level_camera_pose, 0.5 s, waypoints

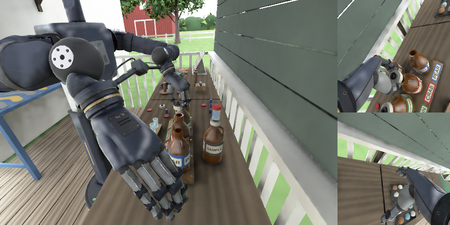R -51 236 191, 0 100 0, 76 0 -65, 96, tips 15 -26 115, 21 120 115, 4 120 116, -13 121 113, -28 116 93. L 23 302 618, 0 100 0, -74 0 67, 34, tips 15 -22 124, 24 -72 125, 6 -71 125, -10 -43 56, -22 -42 51. Base. Camera 583, -3 48 88, 100 6 0
R487559298500600500576500435096t500500500i500500500m500500500r500500500l500500500 L506576404500600500426500567034t500500500i500500500m500500500r500500500l500500500 B500500500

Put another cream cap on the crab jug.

Rl500501499 L507584405500600500425500566019t504461485i497521494m499520493l501501500
